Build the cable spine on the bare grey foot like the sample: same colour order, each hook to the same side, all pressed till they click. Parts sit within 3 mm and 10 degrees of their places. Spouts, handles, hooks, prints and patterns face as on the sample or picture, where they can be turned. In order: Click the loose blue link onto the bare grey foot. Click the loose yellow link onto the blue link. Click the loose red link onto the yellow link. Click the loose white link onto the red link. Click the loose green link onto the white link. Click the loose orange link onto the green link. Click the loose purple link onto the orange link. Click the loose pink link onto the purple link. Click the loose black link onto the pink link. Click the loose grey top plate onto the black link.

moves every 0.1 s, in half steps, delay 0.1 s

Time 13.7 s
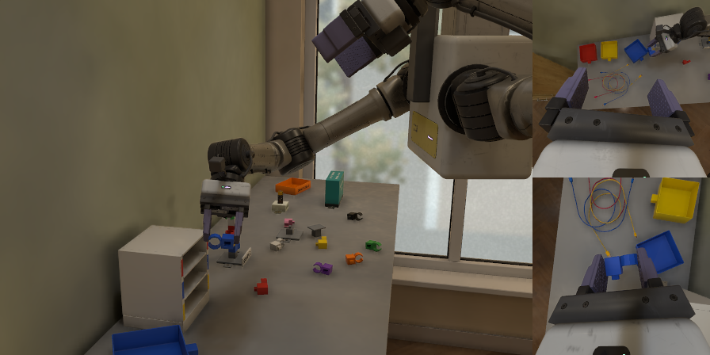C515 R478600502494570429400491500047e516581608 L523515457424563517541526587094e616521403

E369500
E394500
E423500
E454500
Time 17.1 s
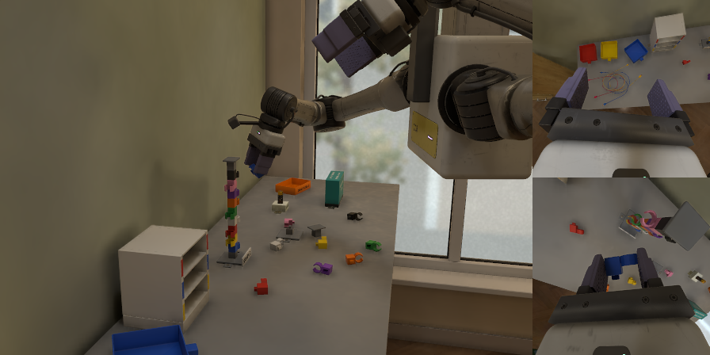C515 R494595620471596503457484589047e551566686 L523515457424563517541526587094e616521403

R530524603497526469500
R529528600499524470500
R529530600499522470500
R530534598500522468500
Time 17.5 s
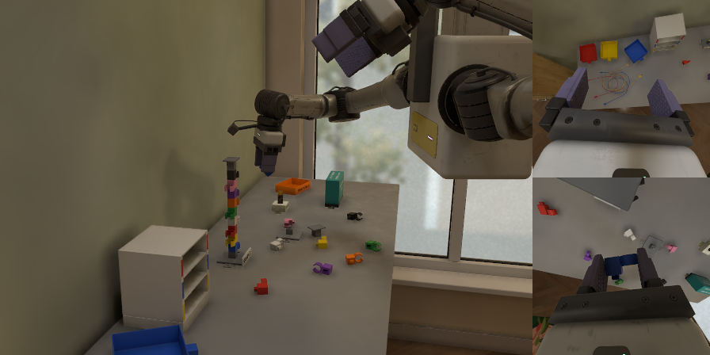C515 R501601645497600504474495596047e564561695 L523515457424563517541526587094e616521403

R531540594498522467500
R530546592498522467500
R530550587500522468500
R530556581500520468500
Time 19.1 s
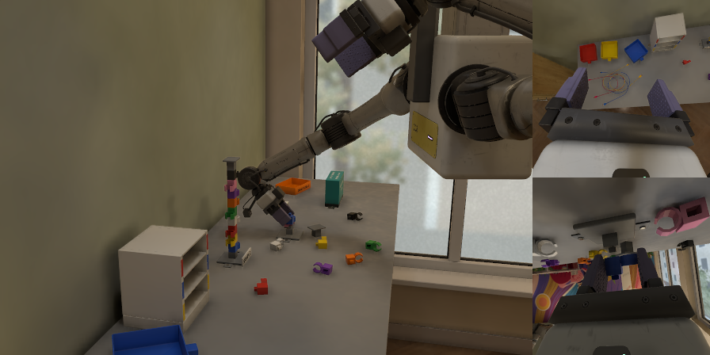C515 R519653682569571483524500597047e558580683 L523515457424563517541526587094e616521403

R500502500
hold
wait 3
R500502500
R500504500
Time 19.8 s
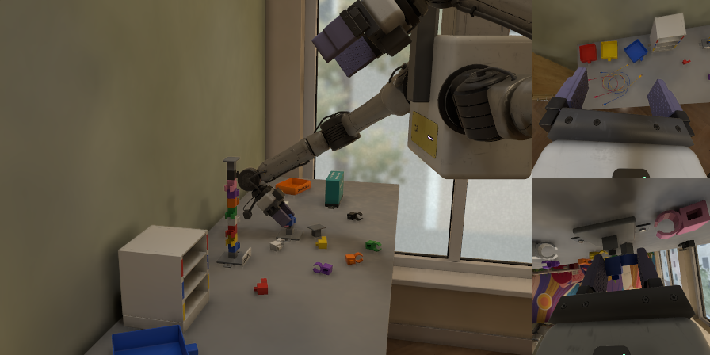C515 R519653682569571483524500597047e558580683 L523515457424563517541526587094e616521403

R500508500
R500510500
R498512499
R497510501
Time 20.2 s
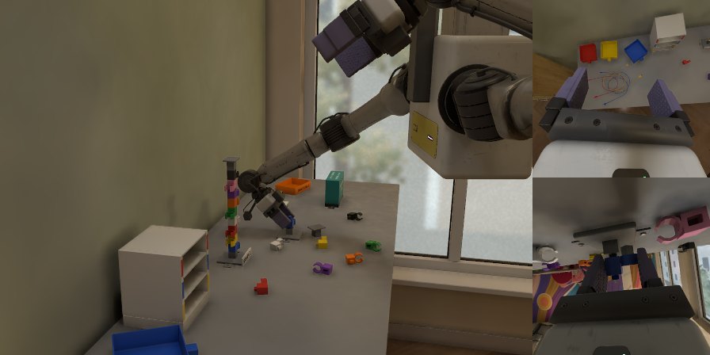C515 R519655682569570483524500597047e557582682 L523515457424563517541526587094e616521403

R497506501
hold
hold
R503518497504500506500
R509532493507500509500
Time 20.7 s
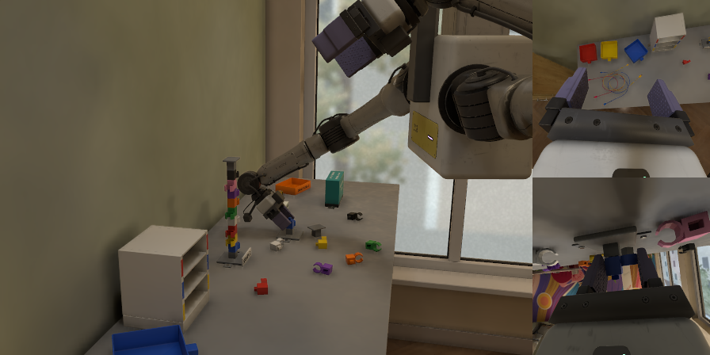C515 R519656682568571483524500597047e557582682 L523515457424563517541526587094e616521403

R510534491
R507530492
R503516497501500503500
R497500501498500499500
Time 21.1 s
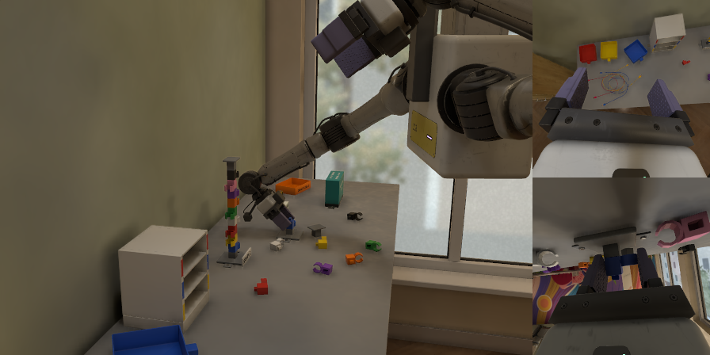C515 R519656682568571483524500597047e558582682 L523515457424563517541526587094e616521403

R497496501499500497500
hold
hold
hold
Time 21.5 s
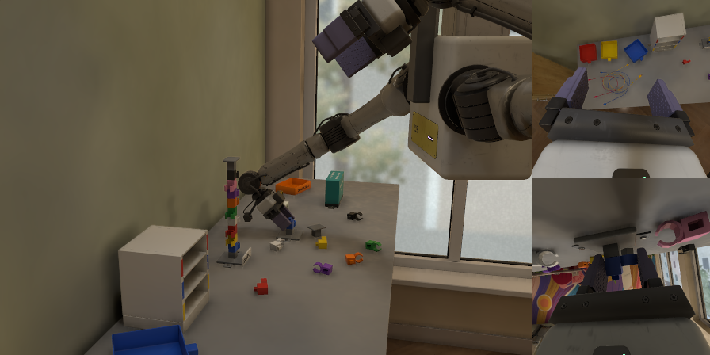C515 R519656682568571483524499597047e557582682 L523515457424563517541526587094e616521403

R497496501498502499513
hold
hold
hold
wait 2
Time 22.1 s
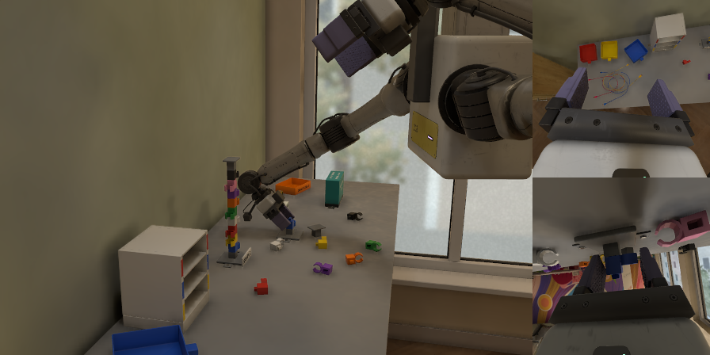C515 R519655682568571482525500597060e557581682 L523515457424563517541526587094e616521403

R500500500
R497494501500498500500
R496484500
R496470499501498503500
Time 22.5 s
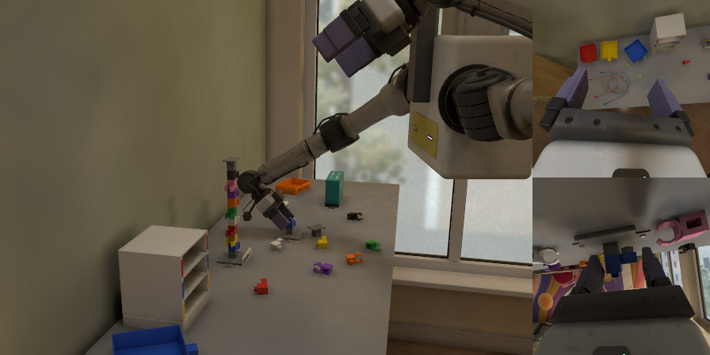C515 R518655682568571483524500597060e557581682 L523515457424563517541526587094e616521403

R500460496502496505500
R514460482506492507500
R533468461507490509500
R554484442507486514500
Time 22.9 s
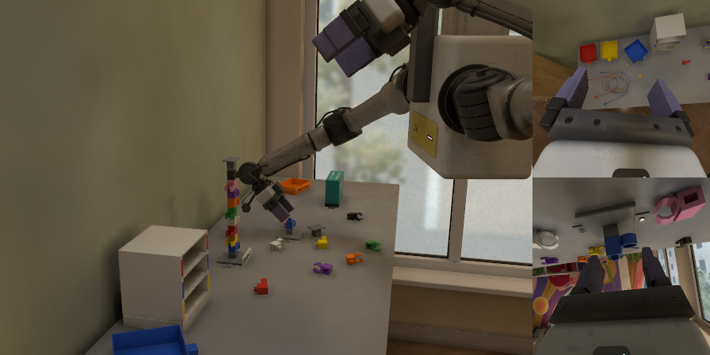C515 R520647680566574488520498598060e564575689 L523515457424563517541526587094e616521403

R567496430509484516500
R573508426509484516500e545474527
R571516425508486518500
R558520437505488515500
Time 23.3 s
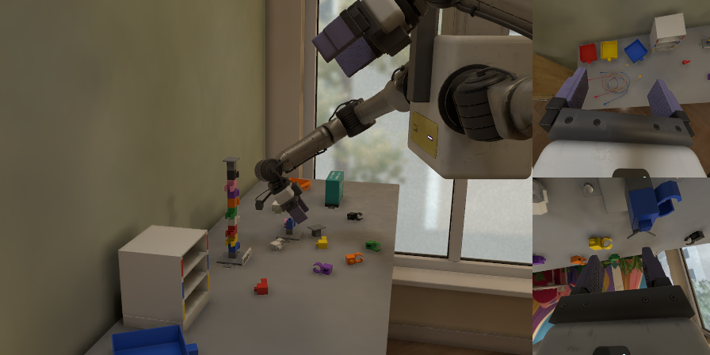C515 R535647663555583502508492599060e574570695 L523515457424563517541526587094e616521403

R545520451504490512500
R526516472
R512508487501498503500
hold
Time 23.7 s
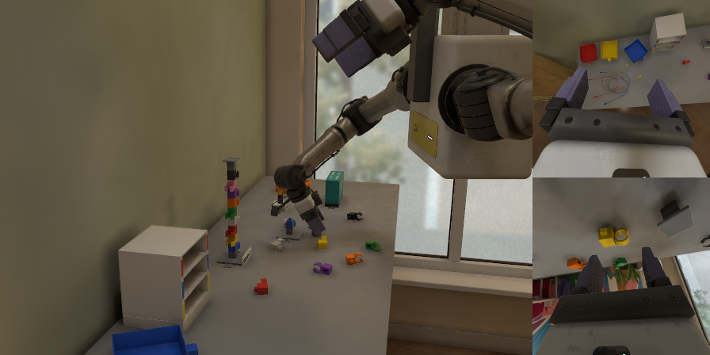C515 R542650656551586506504491600060e577571695 L523515457424563517541526587094e616521403

R500502500
R500502500
hold
hold
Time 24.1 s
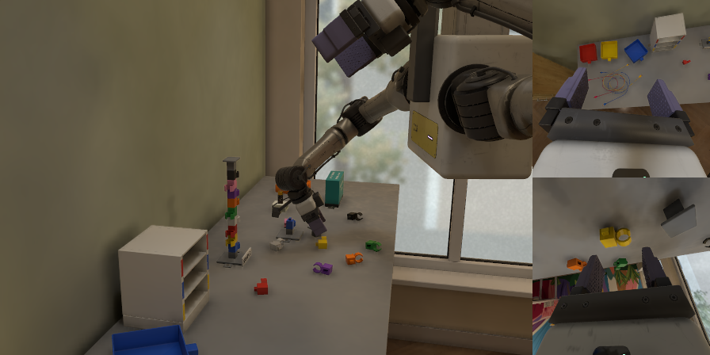C515 R542650656550586506504491600060e576571695 L523515457424563517541526587094e616521403

R500504500
R500512500
R500524500
R500534500
